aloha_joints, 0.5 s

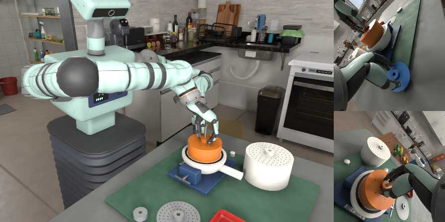R joints 109 35 -85 97 -141 93 -117, 526 26 130, 0 0 -100, 100 0 0, 21, tips 13 19 105, 21 52 106, 5 54 105. L joints 44 63 -37 133 81 -83 55, 417 152 34, 0 0 -100, -77 64 0, 42, tips 13 -11 105, 20 -66 106, 5 -65 105. Torso joints 237. Base. Camera 848 -534 491, -59 70 -40, 76 65 0
[0.773, 1.101, -0.650, 2.321, 1.414, -1.457, 0.964, 0.52, 0.013, -0.011, 0.105, 0.020, -0.066, 0.106, 0.005, -0.065, 0.105, 1.901, 0.611, -1.480, 1.700, -2.468, 1.626, -2.047, 0.26, 0.013, 0.019, 0.105, 0.021, 0.052, 0.106, 0.005, 0.054, 0.105, 0.237, 0.000, 0.000, 0.000]

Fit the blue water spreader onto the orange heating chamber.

[0.751, 1.089, -0.658, 2.315, 1.380, -1.443, 0.953, 0.30, 0.013, -0.019, 0.105, 0.020, -0.055, 0.106, 0.005, -0.055, 0.105, 1.904, 0.614, -1.477, 1.699, -2.462, 1.624, -2.056, 0.45, 0.013, 0.015, 0.105, 0.021, 0.064, 0.106, 0.005, 0.063, 0.105, 0.237, 0.000, 0.000, 0.000]
